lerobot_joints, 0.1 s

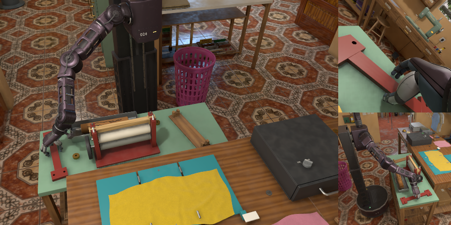R joints 34 61 -60 48 41 -56 99, 389 -614 21, 0 0 -100, -4 -100 0, 44, tips 12 10 105, 20 67 105, 5 67 105, -8 34 55, -18 33 50. Torso joints 743. Base. Camera 1430 -571 1080, -66 35 -66, 46 89 2
{"j1.pos": 34.3, "j2.pos": 60.7, "j3.pos": -59.9, "j4.pos": 48.4, "j5.pos": 40.6, "j6.pos": -56.4, "j7.pos": 99.3, "grip.pos": 55, "thumb_x.pos": 12.1, "thumb_y.pos": 10.4, "thumb_z.pos": 104.7, "index_x.pos": 20.3, "index_y.pos": 67.4, "index_z.pos": 105.3, "middle_x.pos": 5.4, "middle_y.pos": 67.4, "middle_z.pos": 105.5, "ring_x.pos": -8.3, "ring_y.pos": 34.0, "ring_z.pos": 55.3, "little_x.pos": -17.8, "little_y.pos": 32.7, "little_z.pos": 49.7, "t1.pos": 742.6, "forward.pos": 0.0, "left.pos": 0.0, "turn_left.pos": 0.0}

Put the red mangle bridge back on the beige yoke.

{"j1.pos": 34.3, "j2.pos": 59.3, "j3.pos": -59.9, "j4.pos": 46.0, "j5.pos": 40.4, "j6.pos": -55.3, "j7.pos": 98.7, "grip.pos": 55, "thumb_x.pos": 12.2, "thumb_y.pos": 10.0, "thumb_z.pos": 104.6, "index_x.pos": 20.3, "index_y.pos": 67.6, "index_z.pos": 105.4, "middle_x.pos": 5.3, "middle_y.pos": 67.4, "middle_z.pos": 105.5, "ring_x.pos": -8.3, "ring_y.pos": 34.1, "ring_z.pos": 54.9, "little_x.pos": -17.6, "little_y.pos": 32.6, "little_z.pos": 49.7, "t1.pos": 742.7, "forward.pos": 0.0, "left.pos": 0.2, "turn_left.pos": 0.0}
